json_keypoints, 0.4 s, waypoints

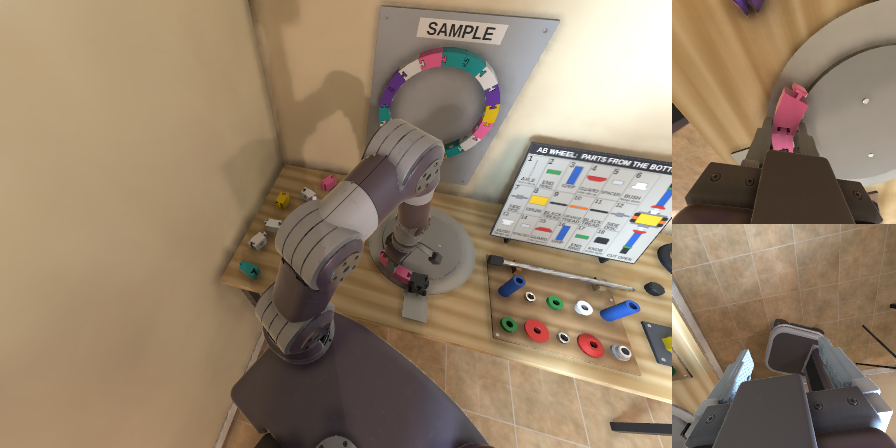R 197 -383 835, 0 0 -100, -90 -43 0, 94. L 395 145 777, 1 0 -100, 99 -13 1, 33. Base. Head 40 54. Camera -2 46 1490, 45 38 -81, 64 -77 0
{"right": {"points": [196.7, -383.2, 955.3, 248.7, -358.7, 835.5, 145.6, -407.3, 835.1]}, "left": {"points": [394.1, 144.8, 896.8, 421.2, 141.8, 777.0, 369.1, 148.4, 776.6]}, "base": [0.0, 0.0, 0.000], "head": [0.698, 0.943]}

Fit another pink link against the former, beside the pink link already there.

{"right": {"points": [196.7, -383.0, 955.2, 248.7, -358.6, 835.4, 145.6, -407.3, 835.0]}, "left": {"points": [393.6, 144.6, 903.4, 427.8, 140.7, 783.7, 361.6, 149.1, 783.2]}, "base": [0.0, -0.1, 0.000], "head": [0.695, 0.942]}
